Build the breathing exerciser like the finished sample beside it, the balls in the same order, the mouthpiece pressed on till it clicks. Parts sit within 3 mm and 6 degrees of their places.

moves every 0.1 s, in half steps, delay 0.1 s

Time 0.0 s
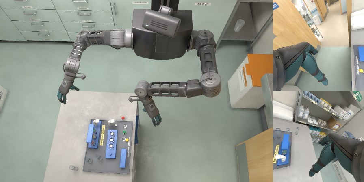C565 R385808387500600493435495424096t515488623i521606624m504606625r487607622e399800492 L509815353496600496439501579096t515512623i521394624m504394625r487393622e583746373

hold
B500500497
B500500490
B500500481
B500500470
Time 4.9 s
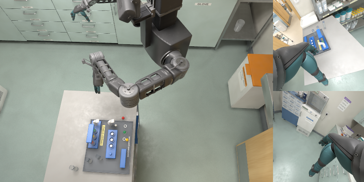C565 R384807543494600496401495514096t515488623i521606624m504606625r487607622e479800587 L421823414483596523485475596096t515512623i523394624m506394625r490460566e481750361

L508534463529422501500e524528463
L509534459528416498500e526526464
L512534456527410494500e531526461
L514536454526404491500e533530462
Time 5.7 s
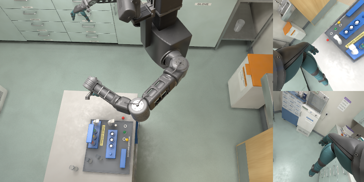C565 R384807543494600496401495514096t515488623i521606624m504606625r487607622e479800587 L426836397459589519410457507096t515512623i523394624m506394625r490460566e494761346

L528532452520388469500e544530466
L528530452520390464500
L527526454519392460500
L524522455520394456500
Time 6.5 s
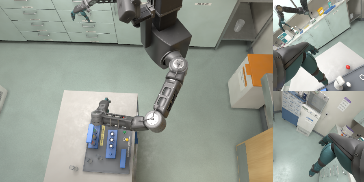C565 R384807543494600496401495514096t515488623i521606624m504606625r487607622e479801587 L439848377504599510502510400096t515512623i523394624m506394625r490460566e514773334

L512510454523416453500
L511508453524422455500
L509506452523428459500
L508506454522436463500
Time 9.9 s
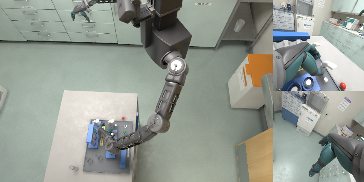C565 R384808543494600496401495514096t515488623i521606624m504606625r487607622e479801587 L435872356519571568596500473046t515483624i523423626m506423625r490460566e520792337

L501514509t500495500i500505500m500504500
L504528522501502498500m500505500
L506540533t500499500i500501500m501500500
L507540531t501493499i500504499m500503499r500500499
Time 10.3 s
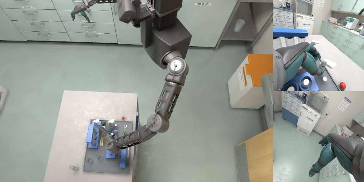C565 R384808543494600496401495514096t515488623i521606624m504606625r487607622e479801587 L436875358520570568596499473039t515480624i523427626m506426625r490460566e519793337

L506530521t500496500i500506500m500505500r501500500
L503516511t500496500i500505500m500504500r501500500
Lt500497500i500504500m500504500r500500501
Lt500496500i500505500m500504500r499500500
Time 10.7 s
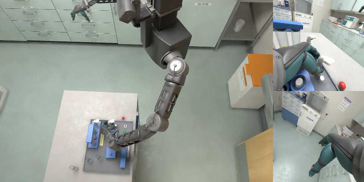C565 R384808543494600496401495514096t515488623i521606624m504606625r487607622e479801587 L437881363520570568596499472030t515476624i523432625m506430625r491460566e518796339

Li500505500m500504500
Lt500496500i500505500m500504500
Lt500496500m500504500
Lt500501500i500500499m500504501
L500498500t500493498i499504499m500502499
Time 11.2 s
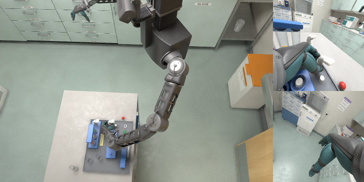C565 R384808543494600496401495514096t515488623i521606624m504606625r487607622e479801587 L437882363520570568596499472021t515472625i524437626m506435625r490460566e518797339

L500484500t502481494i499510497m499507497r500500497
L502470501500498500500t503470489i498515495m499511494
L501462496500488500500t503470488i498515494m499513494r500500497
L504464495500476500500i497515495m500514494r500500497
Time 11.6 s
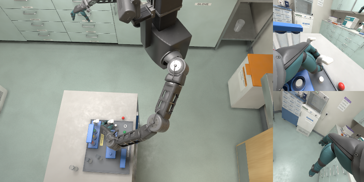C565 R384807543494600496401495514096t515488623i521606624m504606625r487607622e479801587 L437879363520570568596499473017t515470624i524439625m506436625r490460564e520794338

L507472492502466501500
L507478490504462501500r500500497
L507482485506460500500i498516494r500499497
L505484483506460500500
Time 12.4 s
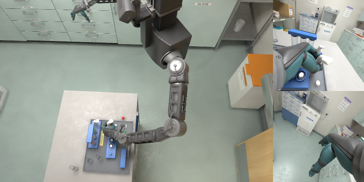C565 R384808543494600496401495514096t515488623i521606624m504606625r487607622e479801587 L438869357483567573597500523016t515469624i524439625m507436625r490458557e543788330

L508490475510460503500
L508490475509460505500
L506492473506460506500
L506494473506462506500
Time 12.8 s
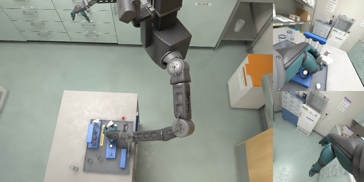C565 R384808543494600496401495514096t515488623i521606624m504606625r487607622e479801587 L438866352460561569587500550016t515469624i525440625m506436625r490457556e554790331

L506494475506462506500
L506494475506462506500
L507496477505462506500
L506496475505460506500
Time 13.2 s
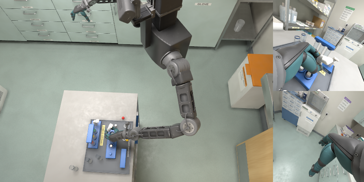C565 R384808543494600496401495514096t515488623i521606624m504606625r487607622e479801587 L439865347443557559572501569016t515469624i525440625m506436625r490457556e565800337

L506496473503460505500
L506496473503458505500
L504496474501458503500e520564565
L503496478501458503500e509558564
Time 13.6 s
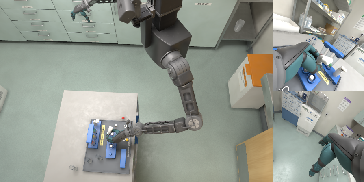C565 R384808543494600496401495514096t515488623i521606624m504606625r487607622e479801587 L440864340425553540547501588016t515469624i525440625m506436625r490457556e574814350

L503496478499460502500
L502498480498460499500
L502500482499458497500
L500498481499458496500
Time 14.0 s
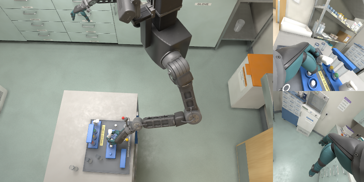C565 R384808543494600496401495514096t515488623i521606624m504606625r487607622e479801587 L440863335416552516520501598016t515469624i525440625m506436625r490457556e574825363

L502502482499460496500
L500500481500460494500e460536546
L500502481500460494500e453532542
L498502480500460492500e446528540
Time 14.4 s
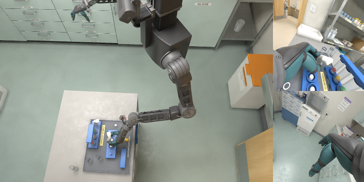C565 R384808543494600496401495514096t515488623i521606624m504606625r487607622e479801587 L441864330417555491490501600016t515469624i525440625m506436625r490457556e568835375

L497504482500460492500e442524538
L497504482502460492500
L498504480503462490500
L498504480505462491500
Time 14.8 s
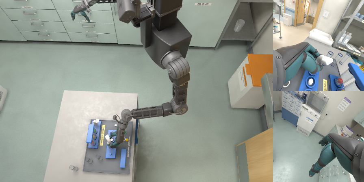C565 R384807543494600496401495514096t515488623i521606624m504606625r487607622e479801587 L441864326424559471466502594016t515469624i525440625m506436625r490457556e556840382

L496506480505460491500
L496508480504460493500e429500507
L496508480504460493500e433490481
L499506477504460493500e435482465
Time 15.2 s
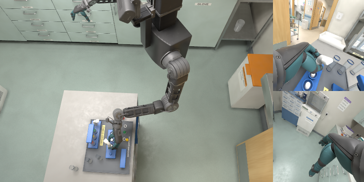C565 R384808543494600496401495514096t515488623i521606624m504606625r487607622e479801587 L441866320440565452438501579016t515469624i525440625m506436625r490457556e542841387

L499508477504460495500e432480477
L496510478504460495500e428482494
L496512480505460497500e425480506
L496512478503460499500
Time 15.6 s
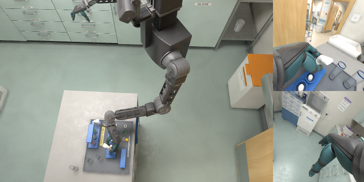C565 R384808543494600496401495514096t515488623i521606624m504606625r487607622e479801587 L442868315459568439418502558016t515469624i525440625m506436625r490457556e528838382

L497510482503466499500
L499510489501476498500
L500506494500486500500
hold
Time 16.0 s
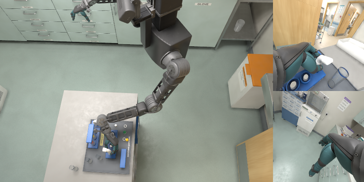C565 R384807543494600496401495514096t515488623i521606624m504606625r487607622e479801587 L442870311475569432407502536016t515469624i525440625m506436625r490457556e514833383

hold
hold
hold
L499498497505502497500t504472489
L497498495509504497500
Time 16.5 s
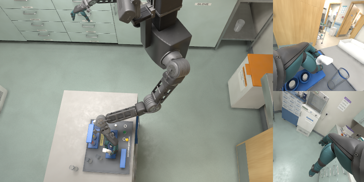C565 R384808543494600496401495514096t515488623i521606624m504606625r487607622e479801587 L442870310476569432406501534016t515469624i525440625m506436625r490457556e513832383

L497496495511504497500
L497498497509504497500
L498502499
L500506500503500499500
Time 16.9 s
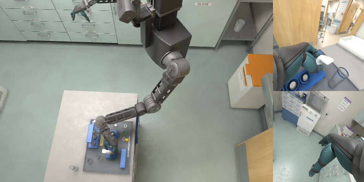C565 R384808543494600496401495514096t515488623i521606624m504606625r487607622e479801587 L441870310476574437407501536016t516469624i525440625m506436625r490457556e513832382

L500510500
L500510500
L500510500
L500510500
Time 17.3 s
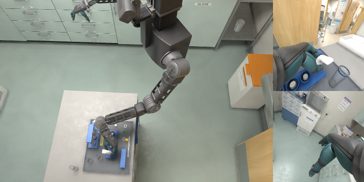C565 R384808543494600496401495514096t515488623i521606624m504606625r487607622e479801587 L441871310477575438407501537016t516469624i525440625m506436625r490457556e512831382

L500508500
hold
hold
L502510501501508498500
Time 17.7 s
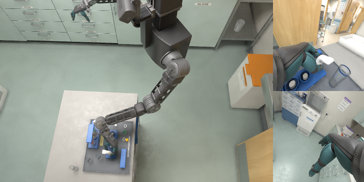C565 R384808543494600496401495514096t515488623i521606624m504606625r487607622e479801587 L441873310477575438407501537016t516469624i525440625m506436624r490457556e512831382

L502516501499514496500
L505522504502512492500
L506526508507506492500t500472489i496516494
L504526508507508485500
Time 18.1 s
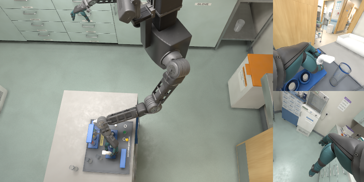C565 R384808543494600496401495514096t515488623i521606624m504606625r487607622e479801587 L441874309475575439410504543016t518470624i525440625m506437624r490457556e514832382

L505532510506514481500
L507536513504516480500t500471488i498515494m499512495
L507538513503514482500
L505532510502512486500
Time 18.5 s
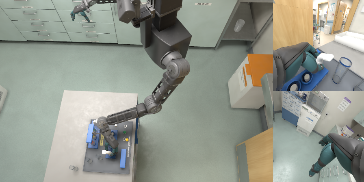C565 R383808542494600496401495514096t515488623i521606624m504606625r487607622e479801587 L441875310477579442413511549016t521469624i524439625m506438623r490457556e515832382

L507532511505508491500
hold
hold
L508524509503500497500
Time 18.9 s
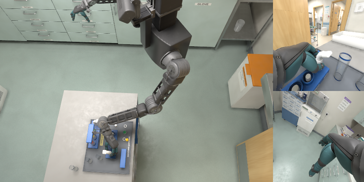C565 R383808542494600496401495514096t515488623i521606624m504606625r487607622e479801587 L441877310479580444418516555014t524466622i526438626m506437623r490457556e515833381

L506518506
L503510505503500499500
L501504503502500501500
L501500503
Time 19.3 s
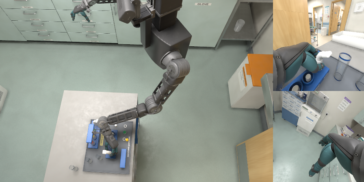C565 R384808543494600496401495514096t515488623i521606624m504606625r487607622e479801587 L441877310479580444418517555014t523466623i526437626m506436624r490457556e515833381

L499498502500500500500
hold
Lt497480493i497512496m500510497
L500502500t499493498i499504499m500503499
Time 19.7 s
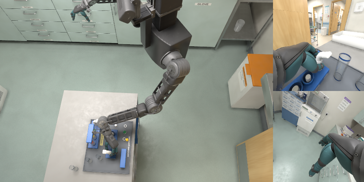C565 R384807543494600496401495514096t515488623i521606624m504606625r487607622e479801587 L441876310479580444418516555014t522466623i525438626m505437624r490457556e515833381

L500506500t500501500i500499500m500499500
Lt500503500i500497500m500497500
Lt500505500i500496500m500495500
Lt496513501i500488499m500488501r500502504
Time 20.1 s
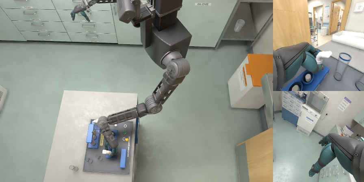C565 R384807543494600496401495514096t515488623i521606624m504606625r487607622e479801587 L441877310479580444418516555020t523469623i525435626m505434624r490457556e515833381

Lt494512501i499490499m501490501r500503506
Lt494508501i499494500m501496501r500502506
Li499499500r500500506
L501498503t498501500
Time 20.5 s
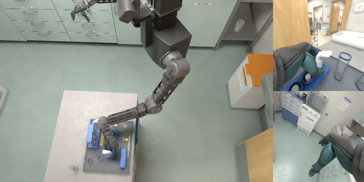C565 R384807543494600496401495514096t515488623i521606624m504606625r487607622e479801587 L441877310479580444418516555042t517481624i524424625m506424625r490460562e515833381

L506490508
L510480516t499500500r500500501
L514474523
L519474525e529512501
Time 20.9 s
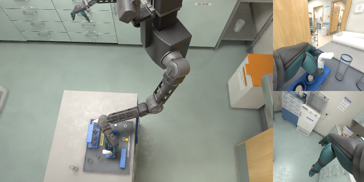C565 R384808543494600496401495514096t515488623i521606624m504606625r487607622e479801587 L442874313479580444418516555041t516481624i524425625m506425625r490460565e517834382

L536482518
L556490507
L584496501
L605498499
